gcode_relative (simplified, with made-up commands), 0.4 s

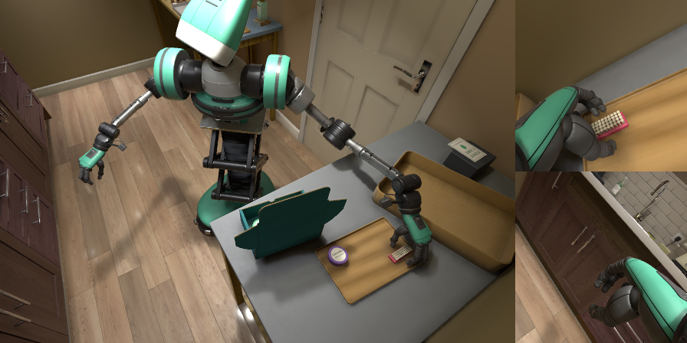R 360 -539 783, 27 -18 -95, 89 -34 31, 27, tips 15 26 125, 24 68 125, 6 68 125, -10 40 66, -22 39 59. L 528 667 863, 23 -12 -97, -77 -63 -11, 50, tips 15 -14 125, 24 -79 125, 6 -79 125, -10 -40 66, -22 -39 60. Base. Camera 968 302 1693, -64 -13 -76, -18 98 -2

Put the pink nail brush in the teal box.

T1 G91 G1 X0.0 Y0.0 Z0.0 A0.0 B0.0 C0.0 S27.2
T2 G91 G1 X0.2 Y0.1 Z-0.4 A0.0 B0.0 C0.0 S37.9
T2 M100 (thumb) -0.1 -7.0 -0.6
T2 M100 (index) 0.0 2.3 0.0
T2 M100 (middle) 0.0 2.1 0.0
T2 M100 (ring) 0.0 -0.2 -0.4
T2 M100 (little) 0.7 0.0 -1.7
